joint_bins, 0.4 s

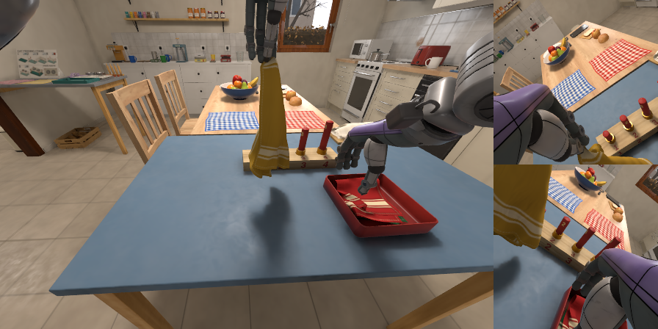R joints 150 71 -88 131 -104 82 -120, 494 -231 123, 1 0 -100, 100 0 1, 60, tips 15 9 125, 21 84 126, 4 84 126, -12 85 122. L joints 162 3 -76 62 78 -99 57, 594 -60 327, 1 0 -100, -100 0 -1, 0, tips 13 -45 124, 24 -49 125, 4 -48 126, -13 -47 122. Torso joints 202. Base. Camera 235 -4 337, 82 -4 -57, -5 -100 0

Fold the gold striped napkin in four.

128 128 128 128 128 128 128 160 128 128 128 128 128 128 128 128 128 128 128 128 128 127 128 126 128 128 127 0 128 128 128 128 128 128 128 128 128 128 128 128 128 128 128 128
